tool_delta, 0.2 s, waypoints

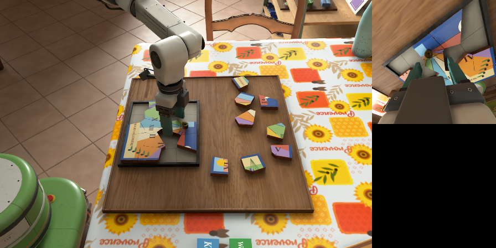R -67 716 790, 0 100 0, -42 0 -91, 67. Base. Camera 759, -3 68 74, 100 4 0

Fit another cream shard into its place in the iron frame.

R521497487500500509500 B500500500
